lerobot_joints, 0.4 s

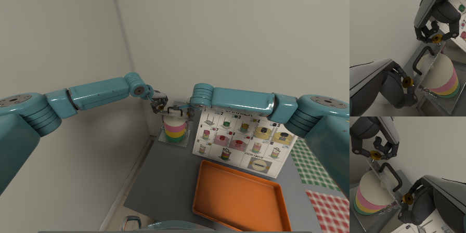R joints 85 26 -90 98 44 -78 78, 549 -76 207, 0 0 -100, 100 -2 0, 14, tips 17 26 106, 18 65 107, 6 45 64. L joints 86 27 -89 82 67 -51 26, 592 74 206, -1 0 -100, -83 56 0, 13, tips 18 -27 107, 17 -65 108, 6 -45 64. Torso joints 352. Base. Head 0 46. Camera 134 0 629, 69 0 -72, 0 -100 0
{"right_j1.pos": 84.9, "right_j2.pos": 25.7, "right_j3.pos": -89.7, "right_j4.pos": 97.9, "right_j5.pos": 43.8, "right_j6.pos": -77.8, "right_j7.pos": 78.5, "right_grip.pos": 14, "right_thumb_x.pos": 16.9, "right_thumb_y.pos": 26.3, "right_thumb_z.pos": 106.4, "right_index_x.pos": 18.2, "right_index_y.pos": 65.1, "right_index_z.pos": 107.2, "right_middle_x.pos": 6.5, "right_middle_y.pos": 44.7, "right_middle_z.pos": 64.2, "left_j1.pos": 86.0, "left_j2.pos": 27.5, "left_j3.pos": -88.9, "left_j4.pos": 81.6, "left_j5.pos": 67.4, "left_j6.pos": -51.5, "left_j7.pos": 25.8, "left_grip.pos": 14, "left_thumb_x.pos": 17.6, "left_thumb_y.pos": -26.9, "left_thumb_z.pos": 106.5, "left_index_x.pos": 17.5, "left_index_y.pos": -65.0, "left_index_z.pos": 107.6, "left_middle_x.pos": 6.0, "left_middle_y.pos": -44.8, "left_middle_z.pos": 64.3, "t1.pos": 351.9, "forward.pos": 0.0, "left.pos": 0.0, "turn_left.pos": 0.0, "pan.pos": 0.0, "tilt.pos": 46.0}

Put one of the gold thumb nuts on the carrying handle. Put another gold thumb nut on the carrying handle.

{"right_j1.pos": 84.7, "right_j2.pos": 25.7, "right_j3.pos": -89.8, "right_j4.pos": 97.9, "right_j5.pos": 43.6, "right_j6.pos": -77.7, "right_j7.pos": 78.6, "right_grip.pos": 10, "right_thumb_x.pos": 16.6, "right_thumb_y.pos": 27.7, "right_thumb_z.pos": 105.4, "right_index_x.pos": 18.8, "right_index_y.pos": 60.6, "right_index_z.pos": 105.2, "right_middle_x.pos": 6.5, "right_middle_y.pos": 44.8, "right_middle_z.pos": 64.1, "left_j1.pos": 85.9, "left_j2.pos": 27.4, "left_j3.pos": -88.9, "left_j4.pos": 81.4, "left_j5.pos": 67.3, "left_j6.pos": -51.4, "left_j7.pos": 25.7, "left_grip.pos": 0, "left_thumb_x.pos": 17.4, "left_thumb_y.pos": -28.4, "left_thumb_z.pos": 105.4, "left_index_x.pos": 18.2, "left_index_y.pos": -60.2, "left_index_z.pos": 105.9, "left_middle_x.pos": 6.0, "left_middle_y.pos": -44.9, "left_middle_z.pos": 64.2, "t1.pos": 351.9, "forward.pos": 0.1, "left.pos": -0.1, "turn_left.pos": 0.0, "pan.pos": 0.2, "tilt.pos": 46.0}
